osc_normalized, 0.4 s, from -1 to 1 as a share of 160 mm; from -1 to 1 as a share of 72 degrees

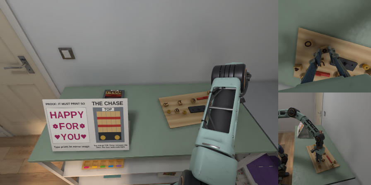R 548 -401 846, -1 0 -100, -64 77 1, 29. Base. Camera 1 133 1567, 71 -2 -71, -3 -100 0

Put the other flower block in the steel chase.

[0.006, 0.062, 0.205, 0.000, 0.000, 0.003, 0.67, 0.000, 0.000, 0.000]
